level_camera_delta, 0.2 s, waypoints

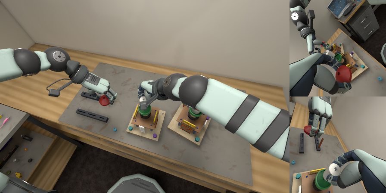R -34 439 276, -27 96 -9, -39 -2 92, 25, tips 13 19 104, 20 56 105, 6 57 105, -9 36 46. L -181 427 278, 0 100 0, -98 1 19, 42, tips 12 -9 104, 20 -63 105, 5 -64 105, -8 -36 46. Base. Camera 675, -6 83 55, 100 7 0

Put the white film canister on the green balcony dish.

R501502500499500500486t500513497i499493498m500495498r500500500 L500500500500500500486t501487499i500506499m500506499r500500500
